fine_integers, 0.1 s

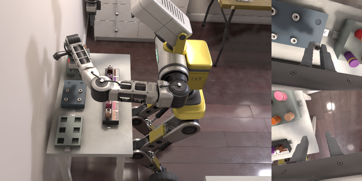R 424 -342 205, 0 0 -100, 0 -100 0, 40. L 485 -45 99, 1 0 -100, 0 -100 0, 16. Base. Camera 301 938 1153, -8 -64 -76, -100 3 8
42358,-34244,20486,31415,11,3,4027,48513,-4469,9925,31378,75,124,1603,0,0,0

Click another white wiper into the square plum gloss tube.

42360,-34254,20471,31396,12,15,4027,42921,-5177,11125,31391,93,32,4,0,1,-3
